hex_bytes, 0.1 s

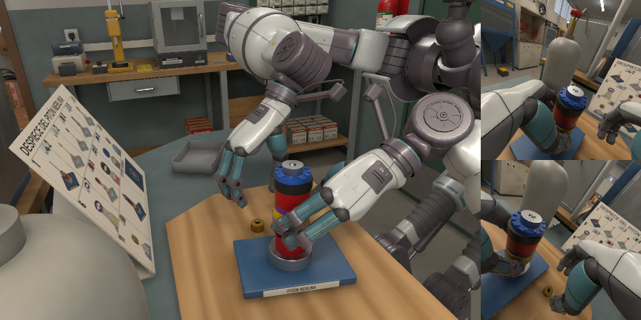R 16 329 584, 0 100 1, -88 1 -48, 57, tips 22 19 153, 34 96 154, 9 96 154. L 72 321 474, -66 68 33, 45 0 89, 50, tips 21 -23 153, 34 -92 155, 8 -93 154. Camera 427, -2 41 91, 100 4 0

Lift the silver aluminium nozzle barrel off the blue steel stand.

8008008008008008008528008008008008008008008008008507FB7AC800800800B4D800800800800800800800800800
